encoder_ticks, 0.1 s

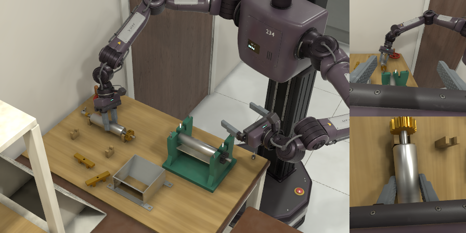R joints 98 43 -130 65 -34 34 -162, 640 -299 49, 21 41 -89, 91 24 33, 39. L joints 64 67 -46 86 -66 70 -136, 502 222 375, -6 -100 -7, -100 5 6, 110. Torso joints 669. Base. Camera 1428 953 1432, -49 -55 -67, -75 67 0
3162,2541,570,2784,1658,2434,208,39,2772,2813,1520,3026,1294,2843,502,110,669,0,0,2048

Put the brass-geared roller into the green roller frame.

3227,2567,570,2836,1619,2431,212,29,2766,2817,1526,3031,1296,2844,503,110,670,0,0,2048
